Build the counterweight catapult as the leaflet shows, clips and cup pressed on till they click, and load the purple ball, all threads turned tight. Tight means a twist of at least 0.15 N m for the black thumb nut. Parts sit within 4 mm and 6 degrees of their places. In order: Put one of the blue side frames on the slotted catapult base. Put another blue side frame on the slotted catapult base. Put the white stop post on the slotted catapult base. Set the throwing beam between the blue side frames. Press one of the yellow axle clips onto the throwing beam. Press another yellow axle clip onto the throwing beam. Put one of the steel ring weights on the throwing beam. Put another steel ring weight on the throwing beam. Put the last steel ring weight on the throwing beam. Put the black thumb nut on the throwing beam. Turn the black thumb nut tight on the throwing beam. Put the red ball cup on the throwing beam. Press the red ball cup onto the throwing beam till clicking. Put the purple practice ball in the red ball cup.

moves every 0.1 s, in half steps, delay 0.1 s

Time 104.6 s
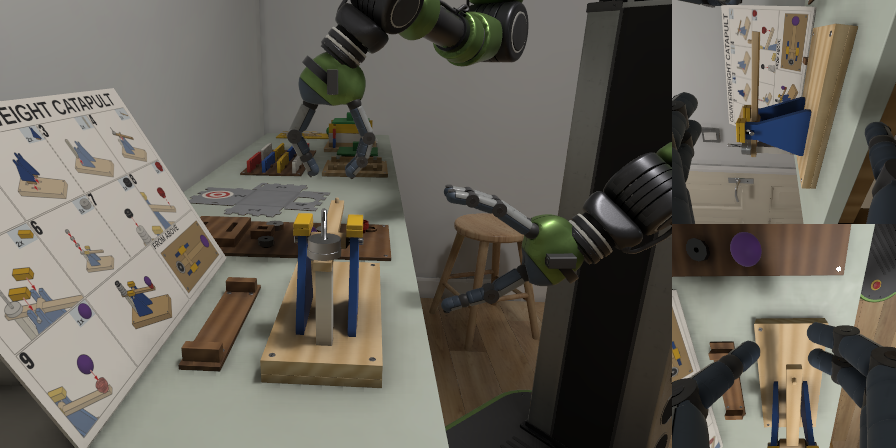C518 R499539436500600499600500503037t500472645i512526646m488526647e576489501 L538558400400504506504600500126t500575645i512426647m488426647e660485408

R490568626500492500500
R489574624500492500500
R490574617502492501500
R491576598
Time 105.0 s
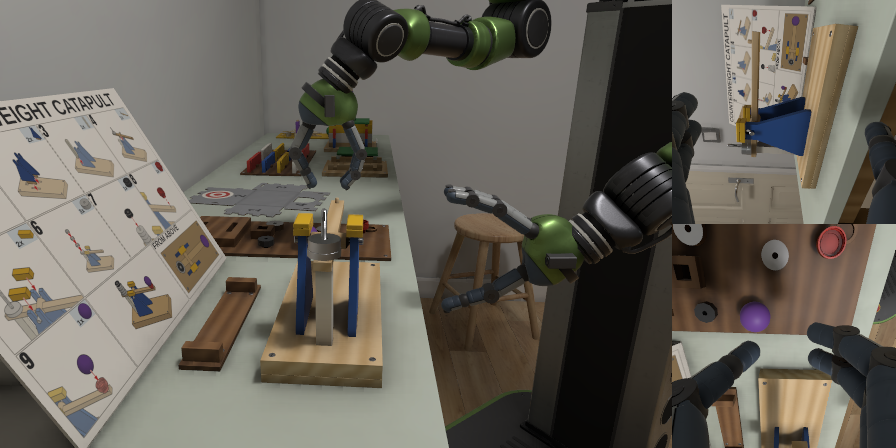C518 R497550455501600499600499507037t500472645i512526646m488526647e587487504 L538558400400504506504600500126t500575645i512426647m488426647e660485408

R494578576501494503500
R496570546
R499556523
R499534508
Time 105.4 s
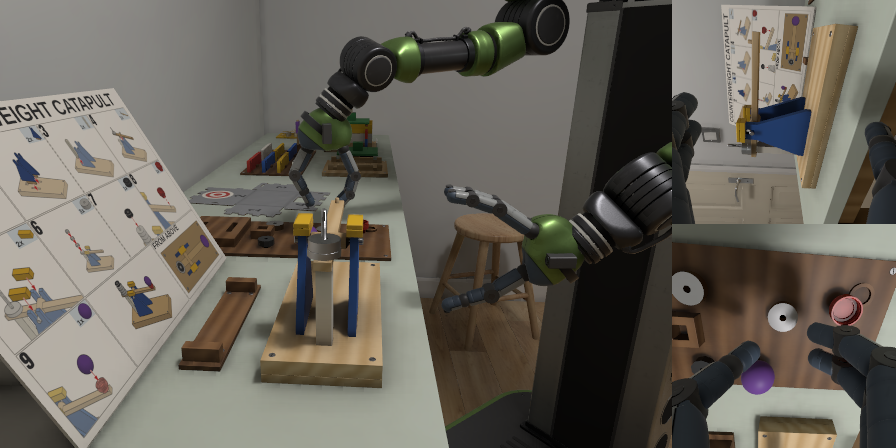C518 R495561467500600500599500511037t500472645i512526646m488526647e590486502 L538558400400504506504600500126t500575645i512426647m488426647e660485408

R501516503500500500500
hold
hold
hold
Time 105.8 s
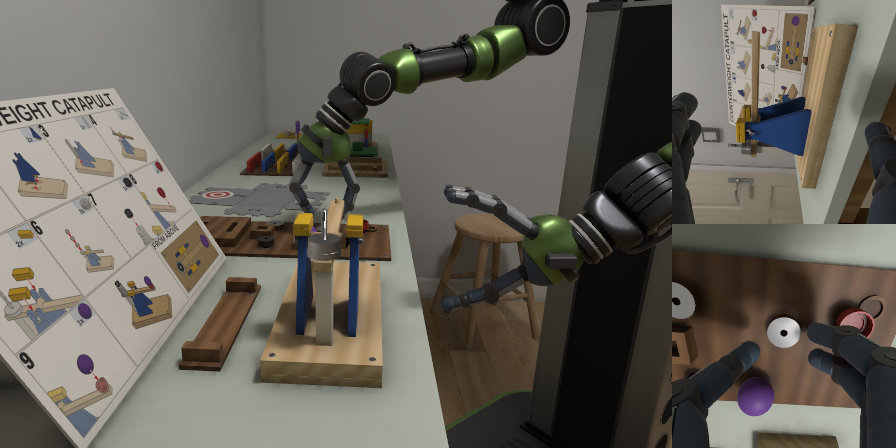C518 R495564467500600500599500511037t500472645i512526646m488526647e590486502 L538558400400504506504600500126t500575645i512426647m488426647e660485408

R500500500
hold
R500510500
R497526501
R497538501502500501500
R497544501
